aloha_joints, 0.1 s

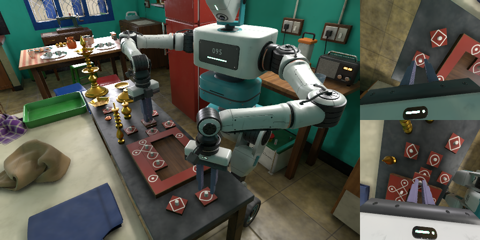R joints 96 43 -96 112 -87 87 -18, 417 -171 103, -1 -1 -100, -100 6 0, 12. L joints 84 45 -89 91 -95 87 -114, 504 249 53, 0 0 -100, 35 -94 0, 30. Torso joints 332. Base. Camera 885 550 634, -57 -62 -55, -71 70 -5
[1.458, 0.793, -1.551, 1.587, -1.652, 1.513, -1.988, 0.23, 1.676, 0.757, -1.682, 1.953, -1.512, 1.514, -0.318, 0.09, 0.332, 0.000, 0.000, 0.000]

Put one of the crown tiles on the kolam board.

[1.458, 0.793, -1.551, 1.587, -1.651, 1.513, -1.988, 0.23, 1.636, 0.595, -1.680, 1.851, -1.540, 1.483, -0.248, 0.07, 0.332, 0.000, 0.000, 0.000]
